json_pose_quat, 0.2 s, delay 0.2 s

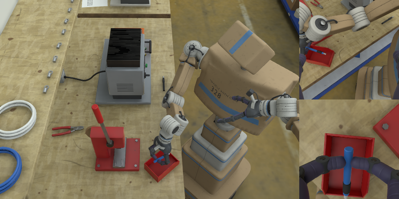R 532 -57 111, 32 1 -95, 1 -100 -1, 5, tips 0 -12 130, 0 10 131. L 262 83 398, 18 -77 -61, -98 -20 -3, 126, tips 0 75 146, 0 -74 147. Camera 992 346 1335, -45 -44 -78, -71 71 1
{"right": {"position": [0.532, -0.057, 0.111], "rotation": [0.003, -0.987, -0.003, -0.161], "gripper": 0.005, "thumb": [0.000, -0.012, 0.130], "index": [0.000, 0.010, 0.131]}, "left": {"position": [0.262, 0.083, 0.398], "rotation": [0.269, 0.690, -0.572, 0.353], "gripper": 0.126, "thumb": [0.000, 0.075, 0.146], "index": [0.000, -0.074, 0.147]}}

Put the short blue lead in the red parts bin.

{"right": {"position": [0.530, -0.054, 0.079], "rotation": [-0.001, -0.981, 0.018, -0.194], "gripper": 0.000, "thumb": [0.000, -0.004, 0.125], "index": [0.000, -0.004, 0.122]}, "left": {"rotation": [0.269, 0.690, -0.572, 0.352]}}
